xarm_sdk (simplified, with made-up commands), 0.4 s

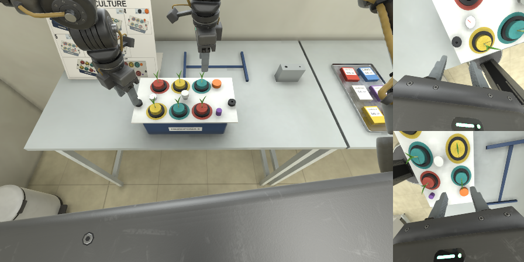R 578 -88 1065, 0 -1 -100, 100 -3 0, 52. L 499 160 1022, 0 0 -100, -67 -74 0, 52. Base. Camera 116 -8 1444, 49 -6 -87, -12 -99 0
right.set_servo_cartesian([578.2, -87.8, 1065.5, -180.0, 0.3, 88.2])
right.set_gripper_position(402)
left.set_servo_cartesian([498.6, 160.2, 1021.8, -179.8, 0.1, -42.3])
left.set_gripper_position(401)
base.move(0.0, 0.0, 0.0)

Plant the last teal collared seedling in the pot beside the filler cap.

right.set_servo_cartesian([515.2, -98.2, 1125.1, -179.8, 0.4, 88.1])
left.set_servo_cartesian([498.6, 160.1, 1021.8, -179.8, 0.1, -42.3])
base.move(-0.2, 0.0, 0.0)
